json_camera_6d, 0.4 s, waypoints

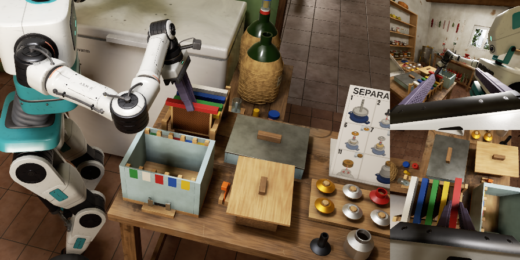R -12 -81 1387, 31 77 56, -25 63 -73, 21. L -203 -539 1528, 13 71 -70, -89 -23 -39, 128. Base. Camera 1822, 3 -75 -66
{"right": {"position": [-0.012, -0.081, 1.387], "rotation": [0.916, -0.091, -0.391, -0.250, 0.632, -0.733], "gripper": 0.021}, "left": {"position": [-0.203, -0.539, 1.528], "rotation": [0.436, -0.670, -0.601, -0.891, -0.227, -0.393], "gripper": 0.128}, "base": [0.000, 0.000, 0.000]}

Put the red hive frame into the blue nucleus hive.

{"right": {"position": [-0.011, -0.137, 1.329], "rotation": [0.913, -0.091, -0.398, -0.257, 0.629, -0.734], "gripper": 0.000}, "left": {"position": [-0.204, -0.539, 1.528], "rotation": [0.436, -0.670, -0.601, -0.891, -0.226, -0.393], "gripper": 0.128}, "base": [0.001, 0.000, 0.001]}
